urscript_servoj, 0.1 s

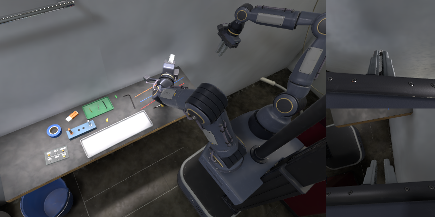R joints 3 21 18 91 -13 68 119, 470 -145 174, 4 25 -97, 98 -18 0, 14. L joints 2 19 -11 118 -76 -58 123, 530 127 230, 68 -73 -5, 6 -1 100, 5. Torso joints 422. Base. Camera 5 618 966, 38 -35 -86, -58 -81 7
servoj([0.0441, 0.3612, 0.3079, 1.5954, -0.2272, 1.1885, 2.0687]) # right
rq_move(223) # right
servoj([0.0345, 0.3283, -0.1878, 2.0563, -1.3198, -1.0042, 2.1519]) # left
rq_move(243) # left
set_torso([0.422])
set_base([0.000, 0.000, 0.0000])

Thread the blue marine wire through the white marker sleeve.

servoj([0.0405, 0.3617, 0.3084, 1.5955, -0.2292, 1.1888, 2.0732]) # right
servoj([0.0374, 0.3280, -0.1893, 2.0560, -1.3228, -1.0080, 2.1537]) # left
rq_move(239) # left
set_base([-0.002, 0.028, 0.0184])
